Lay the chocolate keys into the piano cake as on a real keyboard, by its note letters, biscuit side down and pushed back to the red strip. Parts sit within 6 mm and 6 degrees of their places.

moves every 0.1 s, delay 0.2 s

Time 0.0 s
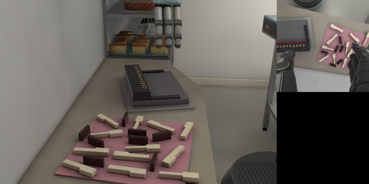C523 R520567541500600501503501400152t500408676i530590678m500590678r470590678e597442606

hold
Ri500503499r500503499
Ri500513494r500513494
Ri500520490r500520490
Ri500528483r500528483
Ri500522485r500522485
Ri500512491r500512491
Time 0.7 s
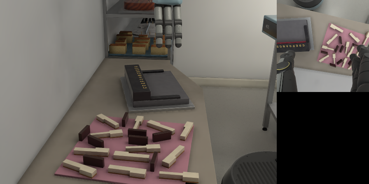C523 R520567541500600501503501400152t500408676i530605671m500590678r470605671e597442606

Ri500506494r500506494
hold
Ri500503497r500503497
R500502500i500503497r500503497
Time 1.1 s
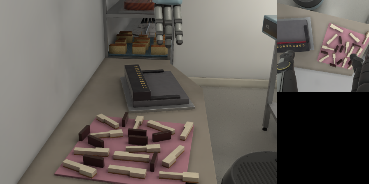C523 R520567541500600501503501400152t500407676i530621660m500590678r470621660e597442606

R500508500i500503497r500503497e500508500
R500516500i500503497r500503497e500517500
R500523500i500503497r500503497e500523500
R500527500i500503497r500503497e498524500
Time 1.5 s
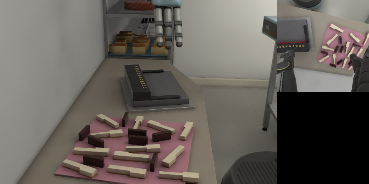C523 R520571541500600501503501400152t500407676i530619662m500590678r470619662e597445606

R500525501i500503497r500503497e499523500
R500522501i500503497r500503497e500522500
R500520500i500504497r500504497e501521500
R501522500e500521500
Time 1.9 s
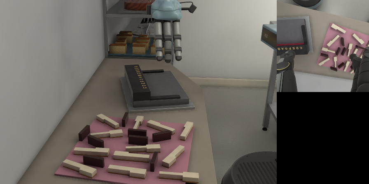C523 R520580541500600501503501400152t500407676i530617664m500590678r470617664e596453606

R500522500e500521500
R500520500i500505496r500505496e501521500
R500514500i500505496r500505496e503520501
R500507500i500504496r500504496e503512501
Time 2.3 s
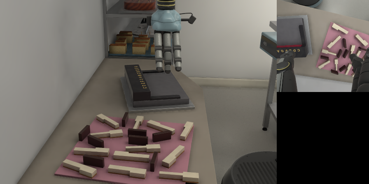C523 R520590541500600501503501400152t500407676i530620661m500590678r470620661e597462606

hold
Ri500503497r500503497
Ri500503497r500503497
hold
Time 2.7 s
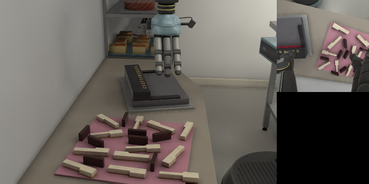C523 R520592541500600501503501400152t500407676i530621660m500590678r470621660e597467606

hold
R500500501
R499500502i500503497r500503497 B500500501
R500500501 B500500502
R500500501 B500500503
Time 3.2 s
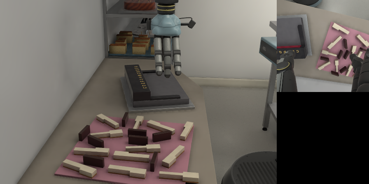C523 R520592541500600501503501400152t500407676i530620661m500590678r470620661e597467606

R500500502i500503497r500503497 B500500504
R499500503500501500500 B500500504
R498500504i500503497r500503497 B500500505
R497500505500501500500i500506495r500506495 B500500506
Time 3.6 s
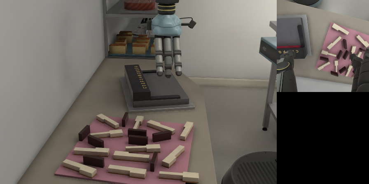C523 R521592541500600501504501400152t500407676i530619662m500590678r470619662e598467605

R497500505 B500500507
R498500506500501500500i500507493r500507493 B500500508
R497500508i500503497r500503497 B500500508
R496500509500502500500i500502498r500502498 B500500509
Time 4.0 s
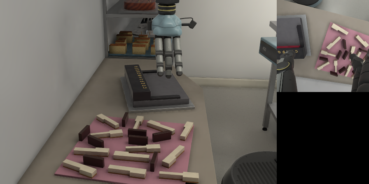C523 R521592540500600500504500400152t500407676i530623659m500590678r470623659e598467605

R495500510500502500500i500504496r500504496 B500500510
R495500511500502500500 B500500511
R495500512500502500500i500504496r500504496 B500500511
R495500512500502500500i500503497r500503497 B500500512
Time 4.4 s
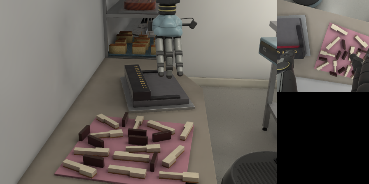C523 R521592539500600500505500400152t500407676i530622659m500590678r470622659e598467604

R494500513500502500500 B500500513
R494500514500502500500i500503497r500503497 B500500514
R493500515500503500500 B500500514
R493500516500503500500 B500500515
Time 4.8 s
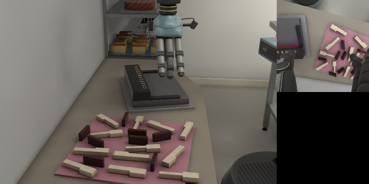C523 R522592538500600500505500400152t500407676i530621660m500590678r470621660e598467603

R493500516500503500500i500503497r500503497 B500500515
R493500517500503500500 B500500516
R492499518500503500500 B500500517
R491499518500503500500i500503497r500503497 B500500518
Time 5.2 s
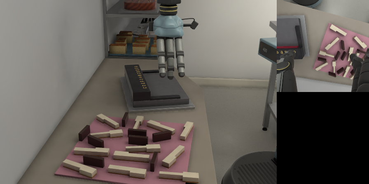C523 R522593538501600500505500400152t500407676i530620661m500590678r470620661e599466602

R491500519501503500500 B500500518
R490500521501504500500 B500500518
R490500522500504500500i500503497r500503497 B500500519
R490500522500504501500 B500500520
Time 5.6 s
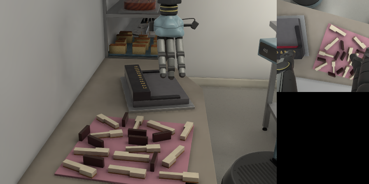C523 R522593537501600501506501400152t500407676i530619662m500590678r470619662e600466600

R491500522500504500500i500503497r500503497 B500500521
R490500521500504500500i500507494r500507494 B500500521
R489500523500504500500 B500500521
R489500525500504500500i500508493r500508493 B500500522
